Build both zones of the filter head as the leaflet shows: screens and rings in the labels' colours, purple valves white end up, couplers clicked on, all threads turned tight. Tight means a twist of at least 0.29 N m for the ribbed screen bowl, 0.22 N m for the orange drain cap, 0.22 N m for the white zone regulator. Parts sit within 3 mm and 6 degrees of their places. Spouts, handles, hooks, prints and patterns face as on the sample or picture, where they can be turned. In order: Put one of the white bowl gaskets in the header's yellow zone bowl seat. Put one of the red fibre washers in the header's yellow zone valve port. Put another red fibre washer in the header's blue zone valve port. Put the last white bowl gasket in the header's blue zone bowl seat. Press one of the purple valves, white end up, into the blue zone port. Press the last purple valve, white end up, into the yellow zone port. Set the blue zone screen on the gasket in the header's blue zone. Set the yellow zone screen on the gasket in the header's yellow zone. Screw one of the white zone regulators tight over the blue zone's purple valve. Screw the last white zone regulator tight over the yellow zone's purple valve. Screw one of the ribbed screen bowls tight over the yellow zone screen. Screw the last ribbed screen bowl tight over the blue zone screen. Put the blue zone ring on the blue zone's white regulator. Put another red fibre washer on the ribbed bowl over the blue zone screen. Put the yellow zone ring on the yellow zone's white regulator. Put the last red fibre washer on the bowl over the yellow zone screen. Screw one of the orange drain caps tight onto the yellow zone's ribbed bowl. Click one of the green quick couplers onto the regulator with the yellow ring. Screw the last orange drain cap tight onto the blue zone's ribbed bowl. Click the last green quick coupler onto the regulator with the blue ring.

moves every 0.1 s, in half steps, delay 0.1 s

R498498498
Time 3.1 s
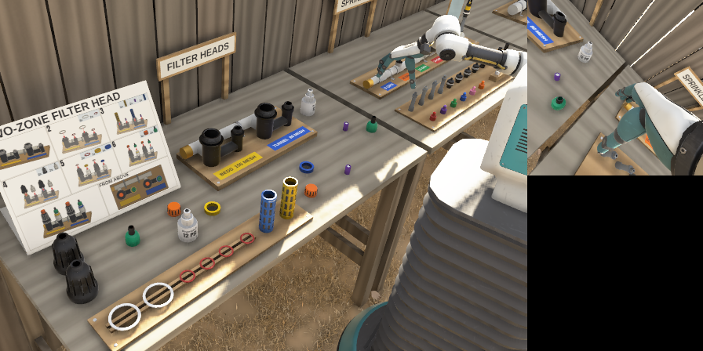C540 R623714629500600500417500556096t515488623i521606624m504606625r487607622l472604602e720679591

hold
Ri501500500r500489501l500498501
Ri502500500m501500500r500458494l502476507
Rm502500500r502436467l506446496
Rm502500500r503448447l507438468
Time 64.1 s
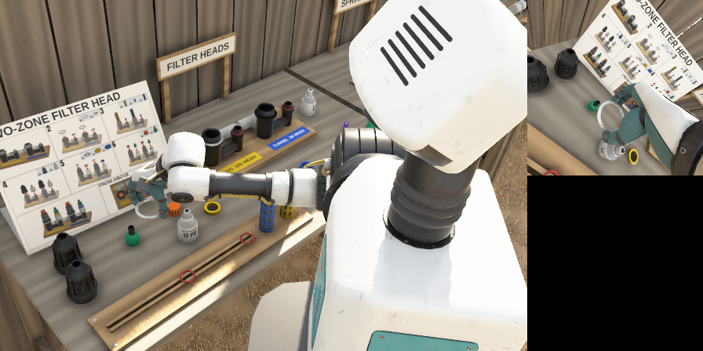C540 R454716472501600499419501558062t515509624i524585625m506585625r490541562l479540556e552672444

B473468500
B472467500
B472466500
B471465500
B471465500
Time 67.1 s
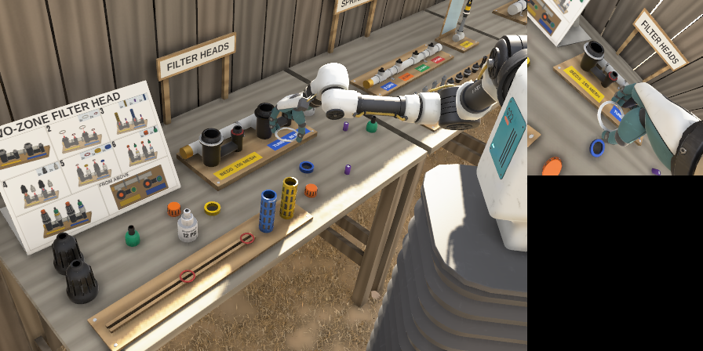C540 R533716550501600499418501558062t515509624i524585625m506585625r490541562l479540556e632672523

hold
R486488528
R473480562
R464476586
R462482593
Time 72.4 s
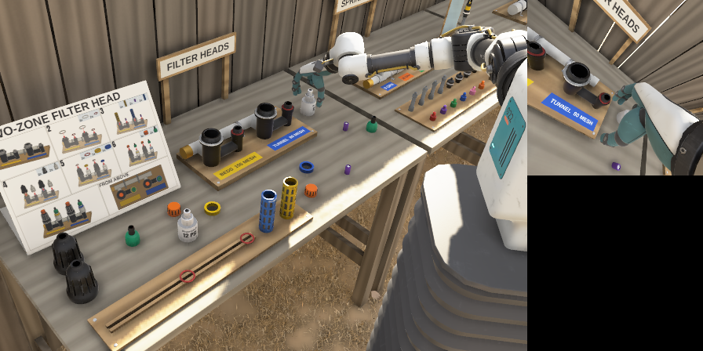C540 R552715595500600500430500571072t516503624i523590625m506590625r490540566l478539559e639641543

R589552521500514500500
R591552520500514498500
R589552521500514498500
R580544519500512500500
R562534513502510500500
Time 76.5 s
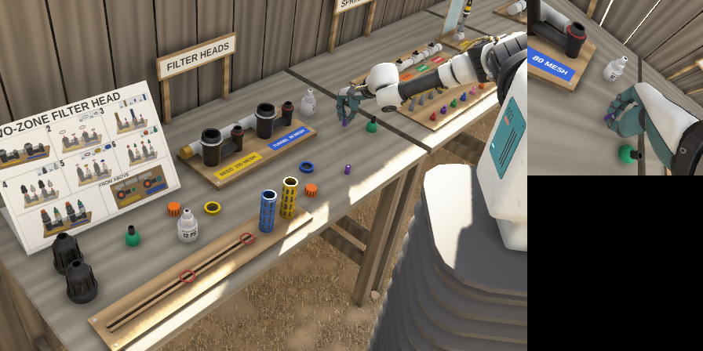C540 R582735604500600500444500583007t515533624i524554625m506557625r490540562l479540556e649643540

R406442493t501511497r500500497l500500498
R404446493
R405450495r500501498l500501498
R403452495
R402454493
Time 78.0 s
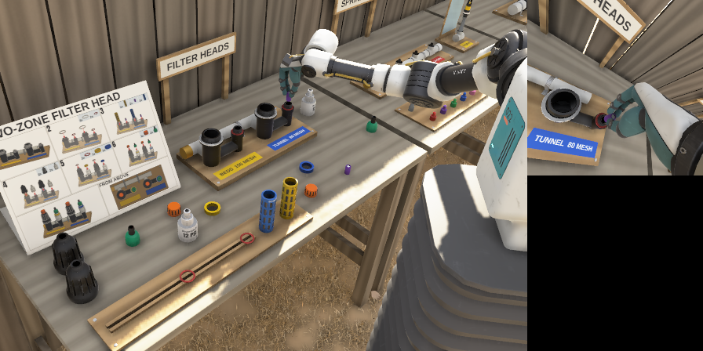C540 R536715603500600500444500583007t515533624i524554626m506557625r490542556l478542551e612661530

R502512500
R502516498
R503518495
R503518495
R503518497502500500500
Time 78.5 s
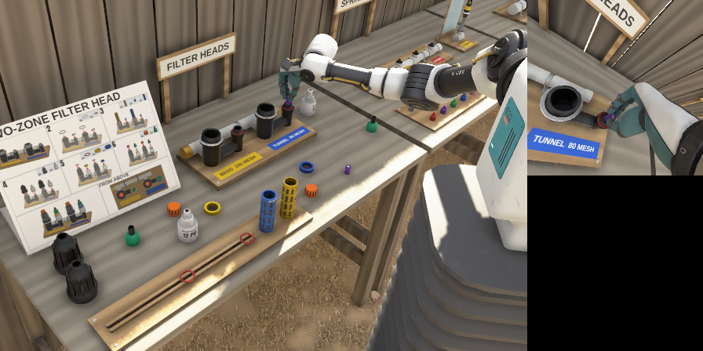C540 R536720603500600500444500583007t515533624i524554625m506557625r490542556l478542551e610663529

R502516498
R503514497500500500500
hold
hold
hold
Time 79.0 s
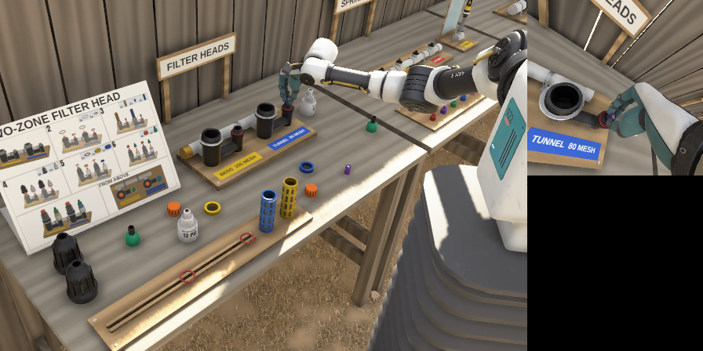C540 R536721603500600501444499583007t515533624i523554625m506556625r490542556l478542551e609663528

R501500496t500505499i500497499m500498499
R501494496t499500500i500500501m500499500
Rt500498500i500502500m500502500
Rt500496500i500504500m500504500
R503494495502500500500t500493500i501512499m500509500r500499502l500499501
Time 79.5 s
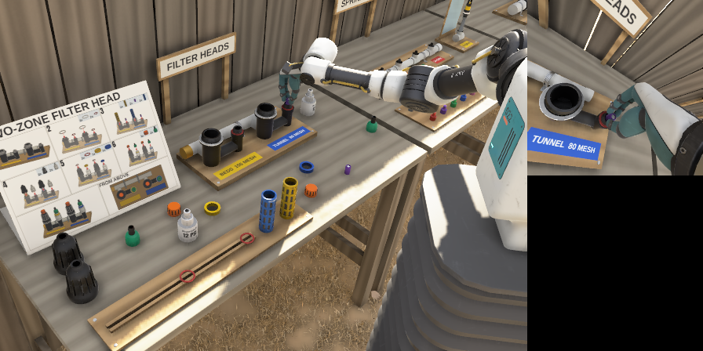C540 R536721603500600501444499583010t515531624i524555626m505558625r490542556l478542551e610663528

R503488495t500493500i500513499m500509500r500497503l500498504
R502478498t500498500i500508500m501506500r500499506l500499503
R500470502i499502500m501502500r500499504l501499505
R494476518502500502500r500500503
R485488532t500501500r500500502l501499504
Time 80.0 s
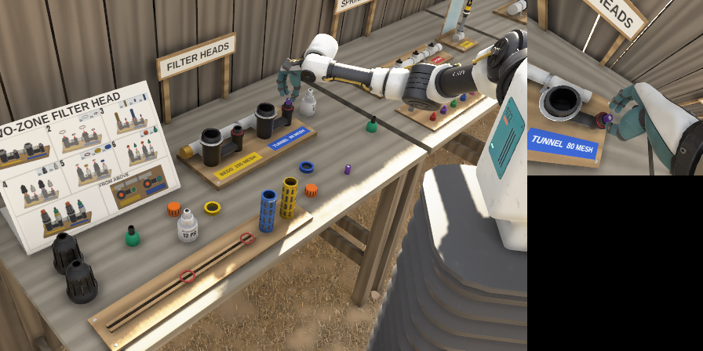C540 R536717604500600502444499583026t515526624i524567625m506567625r490540562l479540556e611662529

R487502523500500500500r500500502l500500502
R495506505r500500502l500500502
R501508496r500500502
R505510495r500500502
R505514495
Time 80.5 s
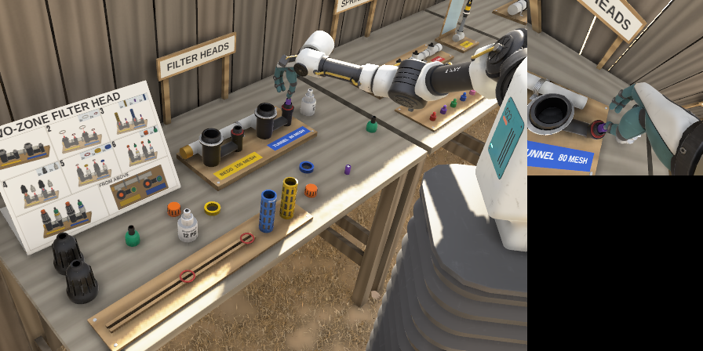C540 R533718608500600502444498583025t515527624i523567625m507567625r490540565l479539559e603660528

R503520497
R502522498
R503520495
R503516495
Rt499499501
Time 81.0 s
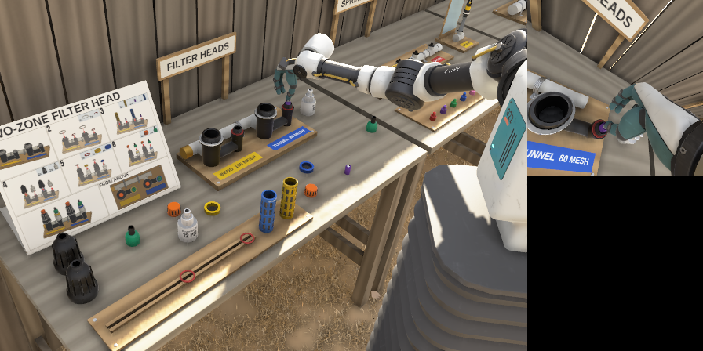C540 R533720608499600502444498583024t516528624i523567625m507567625r490540566l479539560e601660527

hold
hold
R511488487t499494501i500504500m500503500
R521464477t499493501
R534458460m500503500
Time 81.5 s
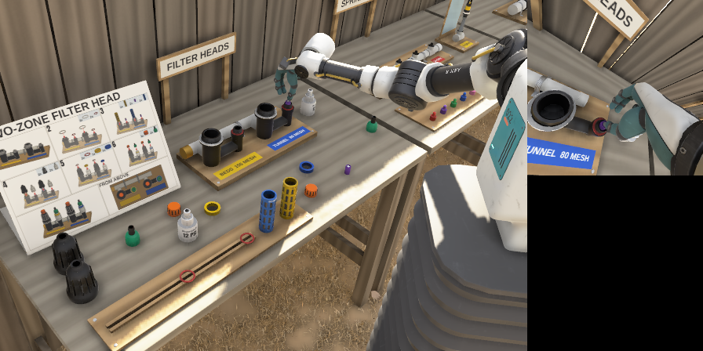C540 R535718606500600502444499583031t515524625i523569625m507569625r490540566l479539560e608661529

R548472440500500500500t500499499
R555490428
R557504424498500500500
R558516421t500501500
R560526421
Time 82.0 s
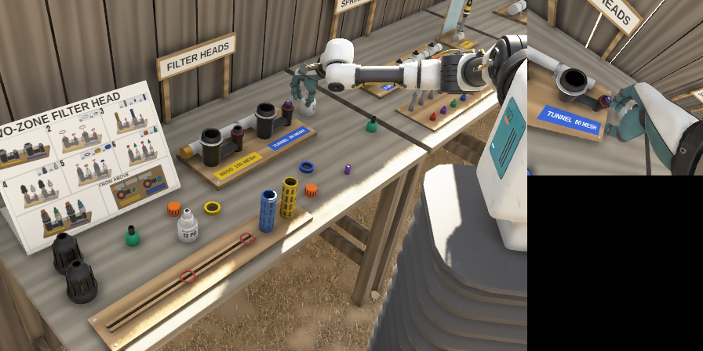C540 R549717589500600502444498583033t515523624i523571625m507570625r490540566l479539560e637652538

R560532419498500498500
R561536416
R561536418
R561536418
R561536418
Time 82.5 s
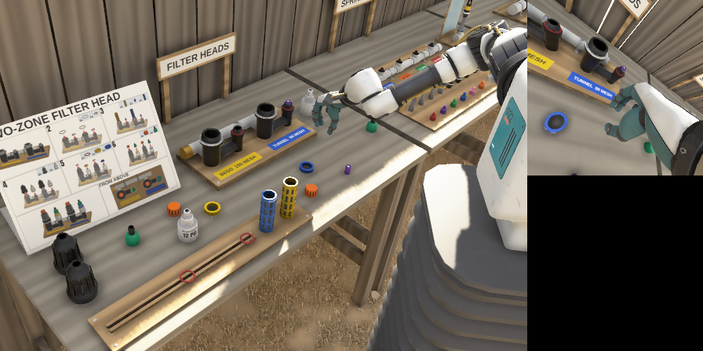C540 R564726570500600501444499583032t515523624i523571625m507570625r490540566l479539560e648639542

R560536421498498498500
R559534425
R551528435498500500500
R536522451
R517510474
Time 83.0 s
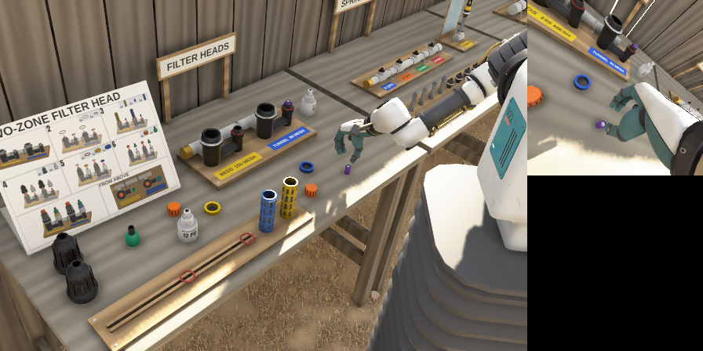C540 R579735551500600500444500583032t515523624i523571625m507570625r490540566l479539560e661644535

R502502491
hold
hold
hold
hold
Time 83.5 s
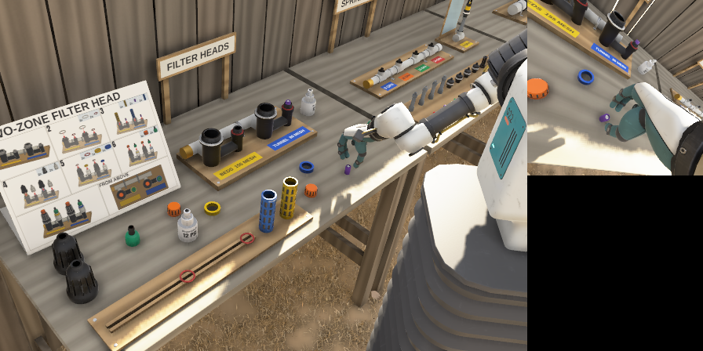C540 R581736550500600500444500583032t515523624i523571625m507570625r490540566l479539560e664647532

R498500498
hold
hold
hold
R496512499t500501500m500499500
R493524497t501506499i500498500m500497499r500500499l500500499
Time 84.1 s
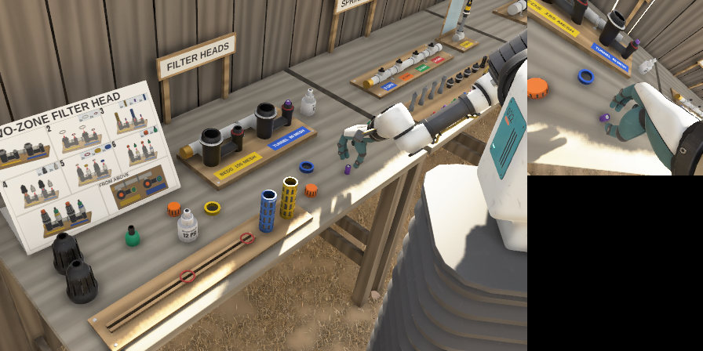C540 R581736550500600500444500583032t515523624i523571625m507570625r490540566l479539560e665648531

R495522495t500502500i500497500m500498500r500501500l500499500
R497514497t500504500i500498500m500498500l501500500
Rt500498500i500501500m500501500r500500501l500500501
R498502498t500499500i500499500m499500500
Ri500499500m499500500
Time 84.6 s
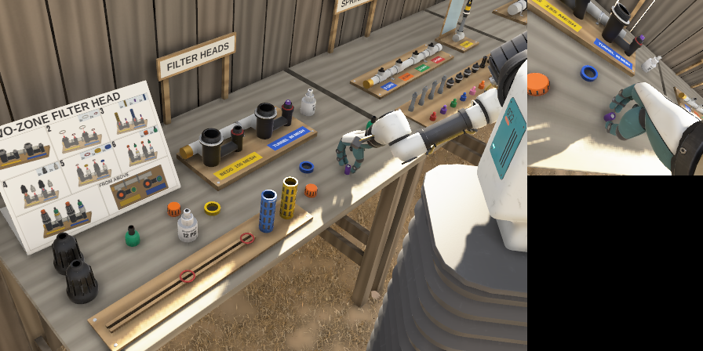C540 R580741549500600500444500583026t515527624i523568625m507568625r490541566l479539560e666657524

Rm500499500
Rt500504500i500495500m501495500
hold
R500498498t500504500i500495500m500495500
Rt500504500i500495500m500495500
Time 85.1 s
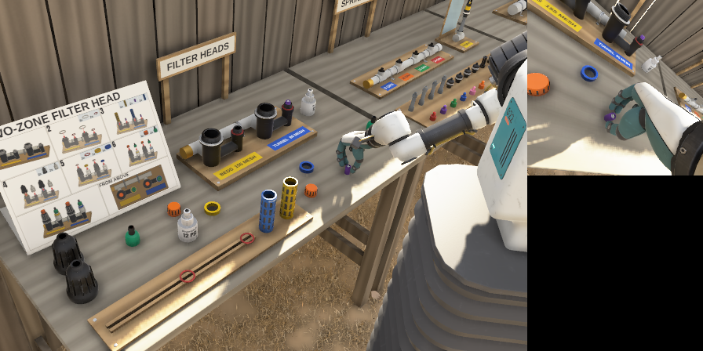C540 R580741549500600500444500583021t515528624i523564625m507565625r490540566l478539560e666657523

Ri500495500m500495500
R498498498t500504500i500495500m500495500
Rt500504500i500495500m500495500
Rt500499500i500495500m500495500
Rt500502499i500499499m500499499
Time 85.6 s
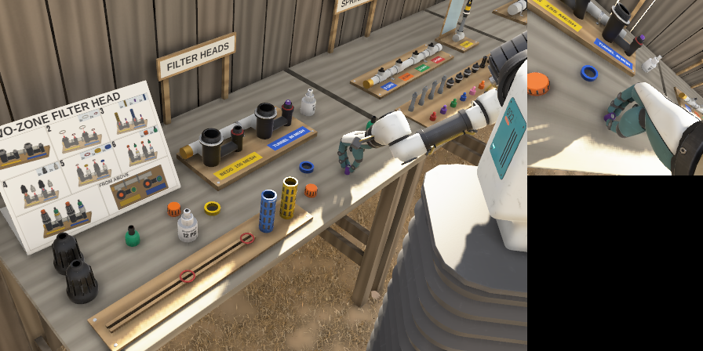C540 R580741549500600500444500583011t515532625i524557626m507558626r490540566l478539560e666657523

Rt500507498i499498499m499498498r500500498l501500499
Rt501513497i499498499m499497498r500500497l501500497
R496494499t501513496i499496498m499495498
R488468501t501511497i499494498r500500497l501500497
R472444504500498500500i499493498m500494498r500500497l501500497
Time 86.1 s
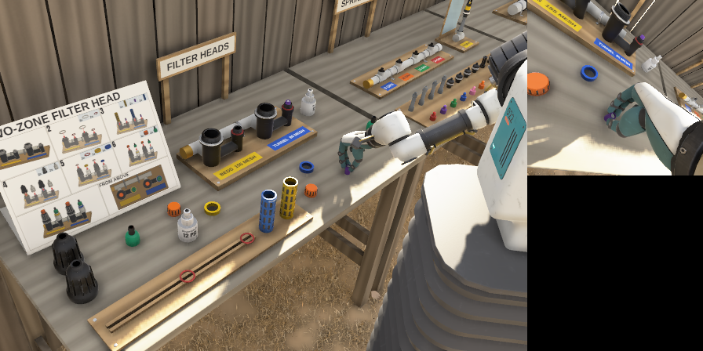C540 R580741549500600500444500583008t515534624i523557626m506558625r490540564l479539558e666657523

R443442511r500500497
R418450517r500500497l500500498
R404460518m500494497r500500497l500500498
R402468518502498500500
R400470519r500501498l500501498
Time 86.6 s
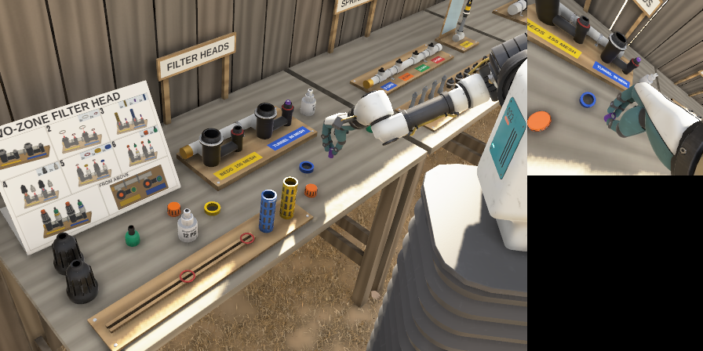C540 R564729553500600500443500582008t515534624i524556626m506557625r491540560l479539554e656656530

R398468519500498500500
R397468517
R400470519500498500500t500511497m500495498r499501499l500501499
R400470519
R400468519
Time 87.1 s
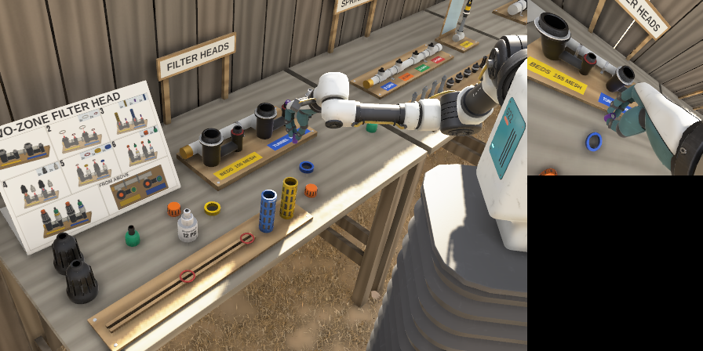C540 R537721559500600499442501581008t515534624i524556626m506557625r490541558l479540552e630675519

R400468519502498502500r500501499l500501499
R400468521
R400470521
R404474520
R423494515
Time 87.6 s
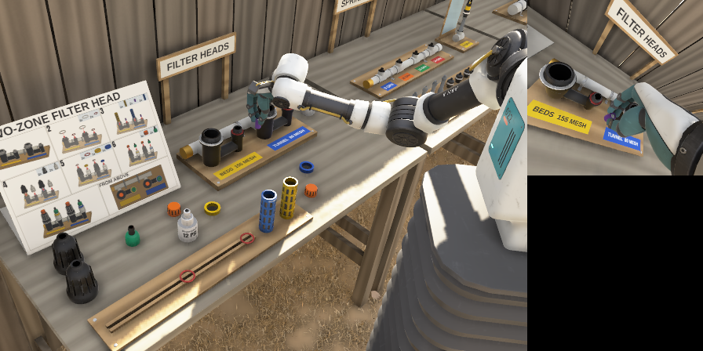C540 R510714564501600499441501580008t515534624i524556626m506557625r490542556l478542551e597675510

R451512509502498502500
R478512503
hold
R504496499
hold
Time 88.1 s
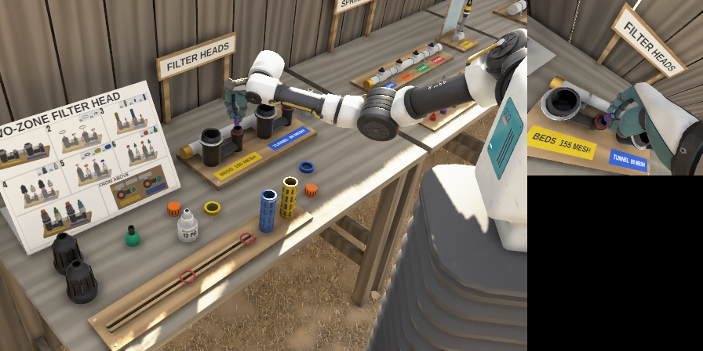C540 R498715567500600500440500580008t515534624i524556626m506557625r490542556l478542551e582668506

R502498498
R505502495
R507506494
R507512496
R505516497
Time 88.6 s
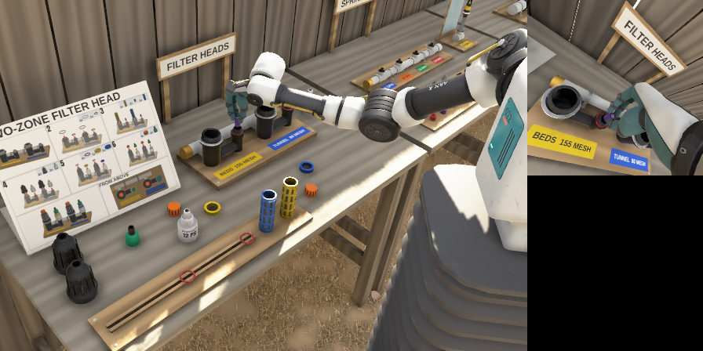C540 R498717566500600500440500580008t515534624i524556626m506557625r490542556l478542551e583669506

R503518497
R502518498
R502518498
R503516497
hold
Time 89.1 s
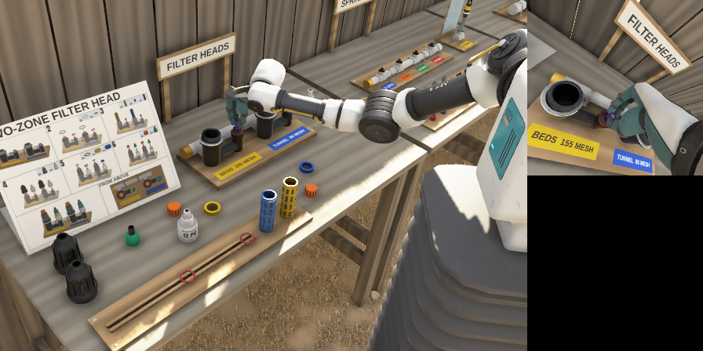C540 R498721566500600501440499580007t515534624i524556625m506557625r490542556l478542551e582669505

hold
R503506497
hold
Rt501508497i499496498m500496498r500501500
R503500497t500503499i500499499m500499499
R503496497t500499500i500501500m500501500r500499500
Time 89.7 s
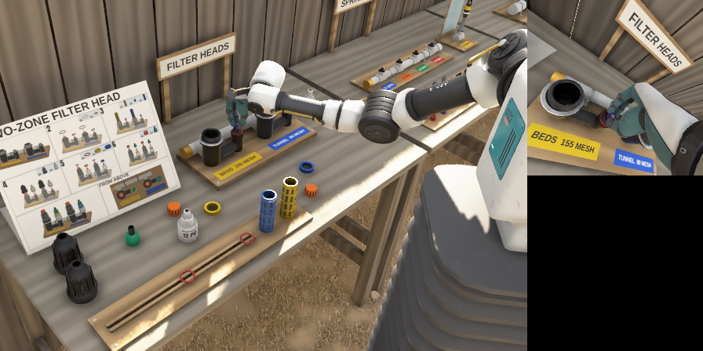C540 R498722566500600500440499580008t515534624i524556625m506557625r490542556l478542551e582669505

Rt500497500i500503500m500503500r500499500
R504496499t500495500i500505500m500505500
R503494497t500492500i500510500m500509500r500499504l500498504
R503488497t500495500i500509500l500499503
R503476497t500498500i500505500m500504500r500499507l501498506
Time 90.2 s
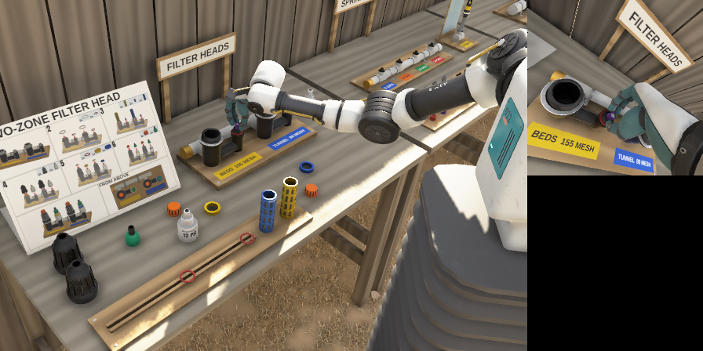C540 R498722566500600500440500580022t515527624i524564625m506565625r490541558l478541553e583669505

R500468502498500500500l500500503
R490474519i500499500r500500504l500500503
R480486531l500500502
R486500522r500500502
R497506505
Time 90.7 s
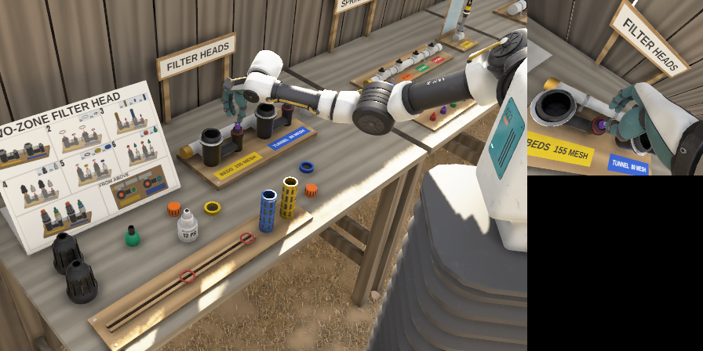C540 R496717571500600499440501580025t515527624i524566625m506567625r490540565l478540558e579665506

R503510497l500500501
R503506497
R503512495
R503516495t500501500l501499501
R503520497
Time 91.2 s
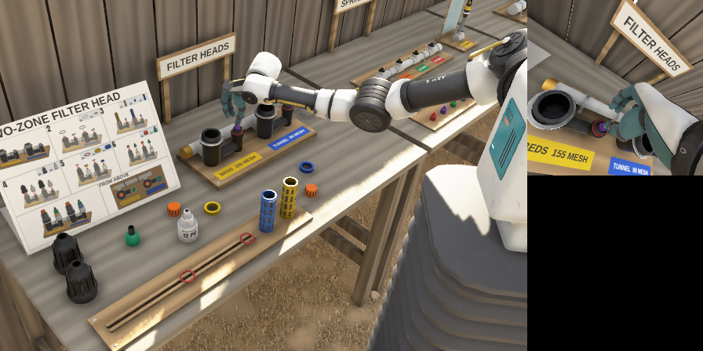C540 R496720571500600499440500580025t515527624i524566625m506567625r490540566l478540559e576663506

R503520497t500501501
hold
hold
hold
hold
R507490486502494500500t500488500i500512500m500511500
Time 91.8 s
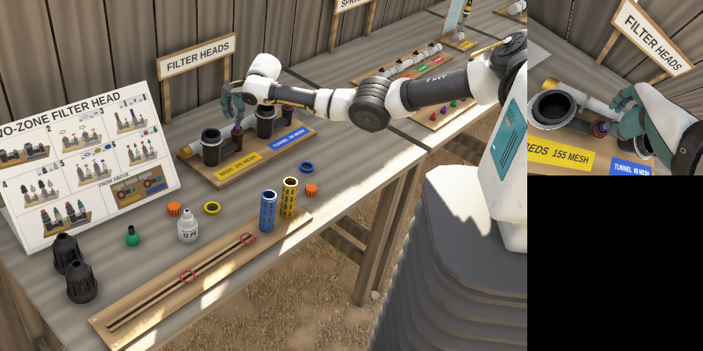C540 R495720571499600499440501580025t515527625i524566625m506567625r490540566l479539560e575662506

R512466471502484500500t500482500i500515500m500514500
R517454449502474500500
R524460425502466500500t500493499m500506500
R531472411502462500500t500500499
R531480403500458500500t500502500
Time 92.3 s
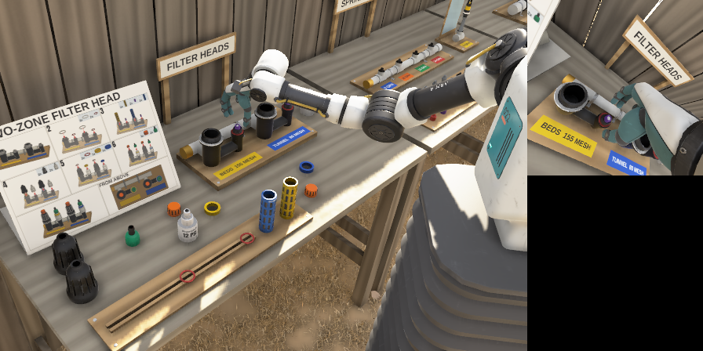C540 R498714562500600500427500568055t515510625i524581625m506581625r490540566l479539560e588671507

R530484399500454500500
R530486399500454500500
R531486401500454500500
R530484399498454498500
R530484399498454498500
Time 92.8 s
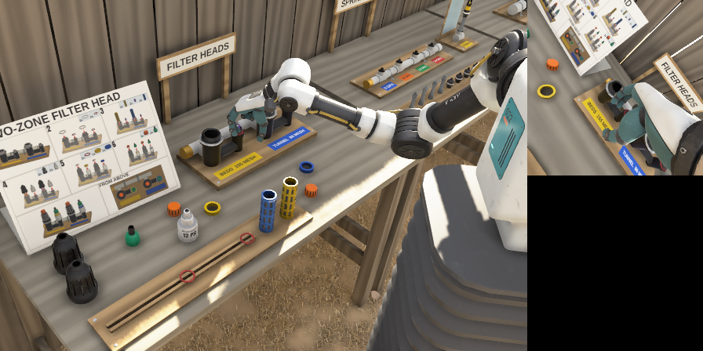C540 R507710536500600502406499534054t515512625i524581625m506581625r490540566l479539560e604681505

R530486397498454500500
R530492397498454500500
R530498397500454498500
R528508399500454498500
R528516399498454500500
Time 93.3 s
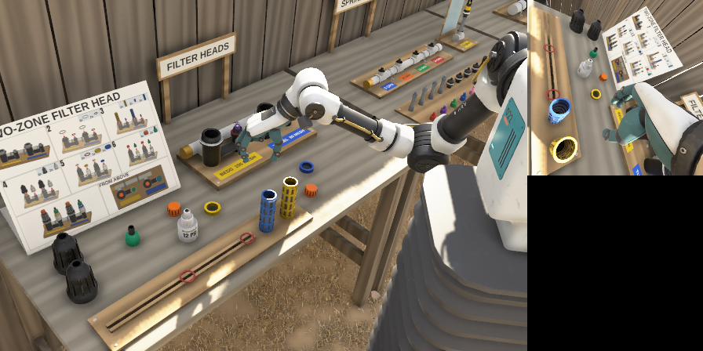C540 R515708509500600502400500492054t515512625i524581625m506581625r490540566l479539560e612686498

R527518410498460500500
R522516425500466498500
R514512452500478498500
R506504480
R501498496498498500500
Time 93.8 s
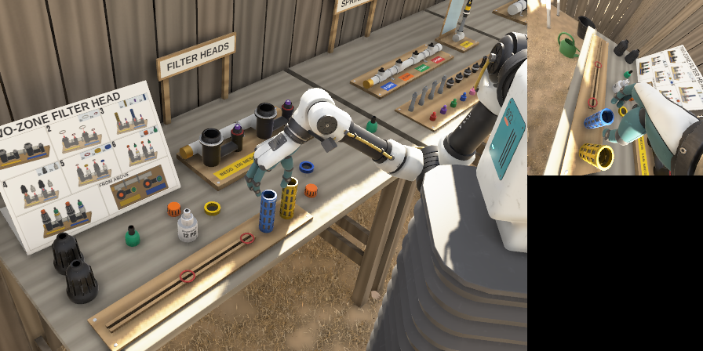C540 R521712488500600501408500460054t515512625i524581625m506581625r490540566l479539560e615691485

hold
hold
R499500496t500501500i500499500m500499500
R498510498t500503500i500498500
R498520500t501507499i499496500m500496499r500500498l500501498
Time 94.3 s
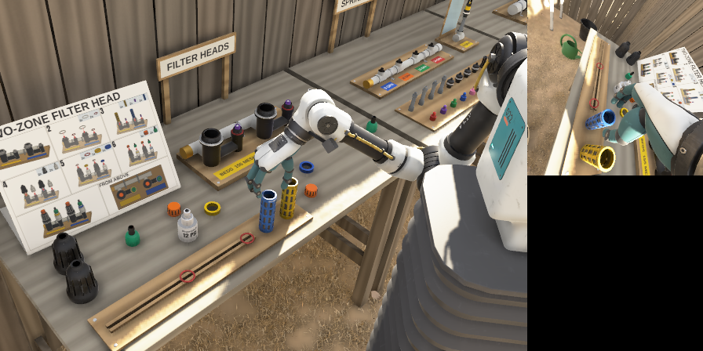C540 R521713488499600500409500459054t515513625i524581625m506581625r490540566l479539560e615691485

R498526500t500502500i500499500m500499500r499500500l500501500
R500522498t500506500i500497500m500496500r500500499l500500499
R502518498500500498500t500498500i501500500m500500501r500500501l500499501
R500514498t500498500i500500501
R500508498i500501500m500501500l500500501
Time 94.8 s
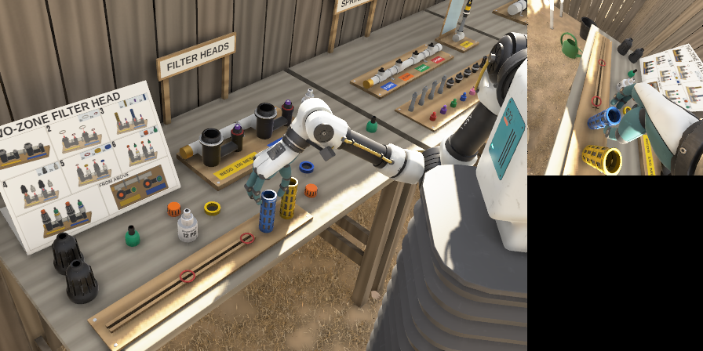C540 R521719488500600500409500459044t515518624i524578625m506577625r490540565l479539559e616691484

hold
hold
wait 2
Rt500505500i500495500m500495500
R500500498
Rt500505500i500495500m500495500
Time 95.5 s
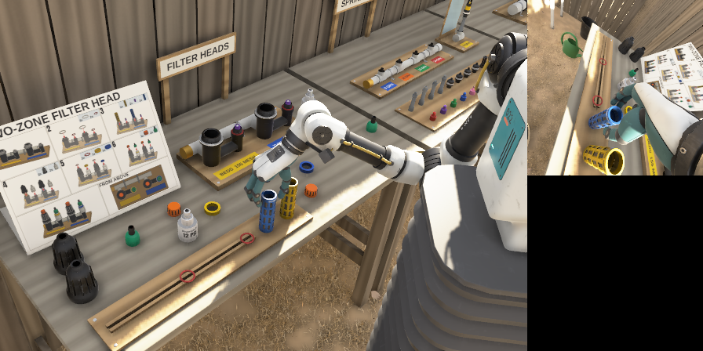C540 R521720488500600500409500459044t515517624i524576625m506576625r490540566l479539560e616692484

Rt500504500i500495500m500495500
Rt500504500i500495500m500495500
Rt500504500i500495500m500495500
Rt500499500i500495500m500495500
Rt500504499i499498499m500498499
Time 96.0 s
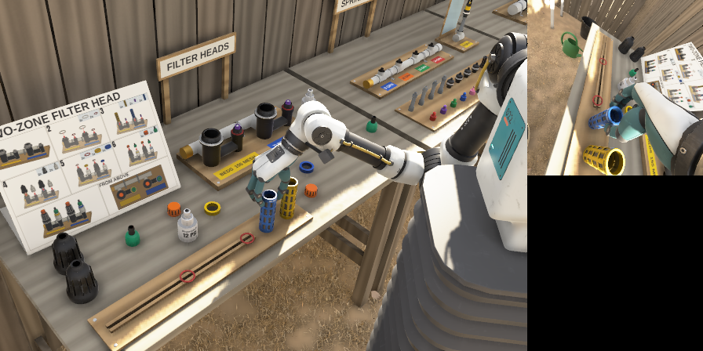C540 R521721488500600500409500459033t515522625i524570626m506569626r490540566l479539560e616692484

Rt501511498i499497499m500497498r500500498l500500498
Rt501519496i499495499m500495498r500500497l501500497
R502492498t501518496i499493499m500493498
R500462502t501517496i499491498m500491498r500500497l501501497
R497432513i499490498m500490497r500500497
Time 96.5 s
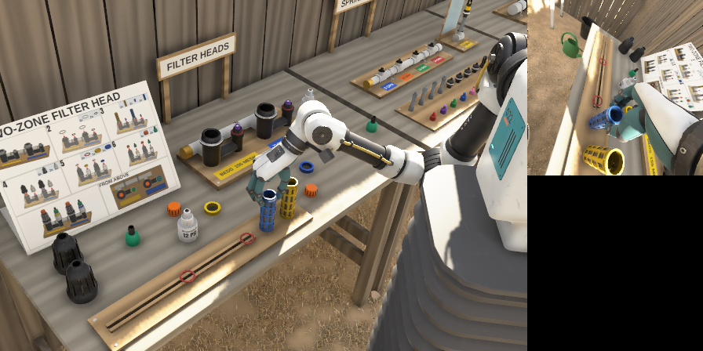C540 R521720488500600500409500459030t515524624i524570626m506569625r490540563l479539557e616692484

R485424544500504500500l500500498
R478434573500506500500r500500497l500500498
R474452594500506500500
R472464603500506500500r500501497l500501498
R470472603500508500500
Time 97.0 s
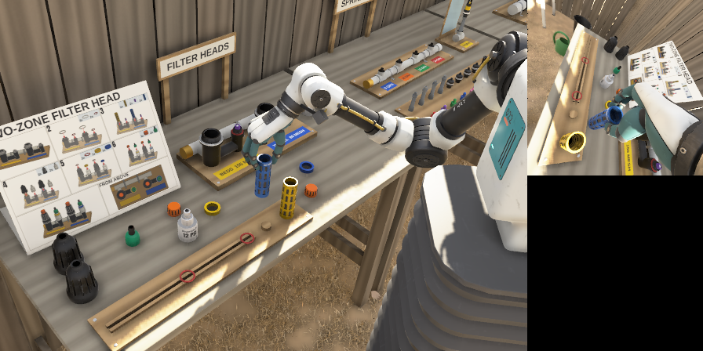C540 R516704506500600500407500463030t515524624i524569626m507569625r490540559l479540554e611684503

R470472603500508500500
R474470602500508500500r499501498l500501498
R478470603500506502500
R489472605502506502500
R502472608502508500500r500502499
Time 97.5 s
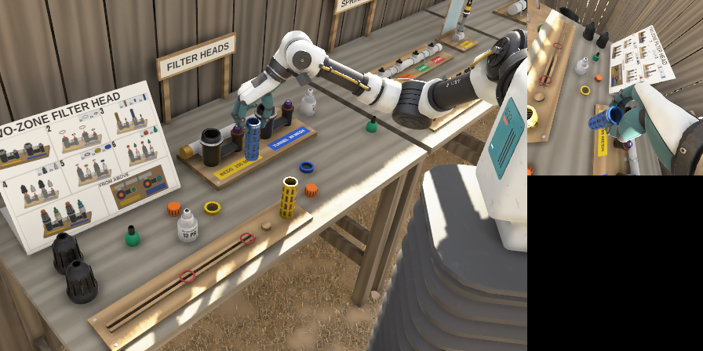C540 R509697534500600500405500469030t515524624i524569626m507569625r490542556l478541551e605670520

R514472608500508500500
R522470606500506502500
R526470605502506502500
R528472604502508500500
R526474605502508500500
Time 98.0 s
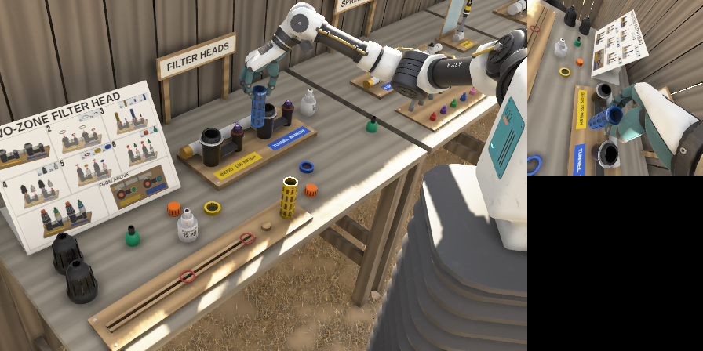C540 R513690564500600500403500475030t515524624i524569626m507569625r490543556l478542551e604656532

R525478599500506500500
R520496580500506500500
R516514554
R510516524
hold
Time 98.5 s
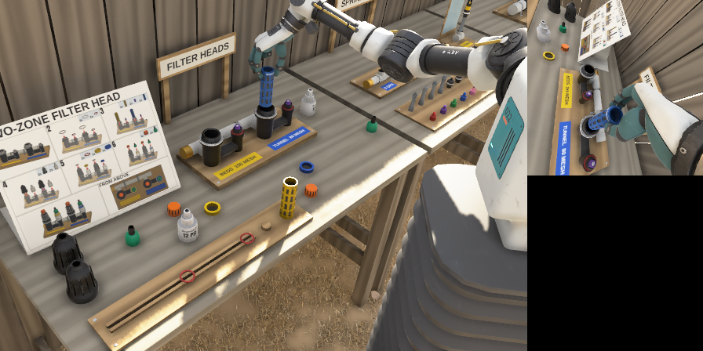C540 R518690586500600499402500480030t515524624i524569626m507569625r490543556l478541551e595646535

hold
hold
hold
hold
R505494495
R507494494
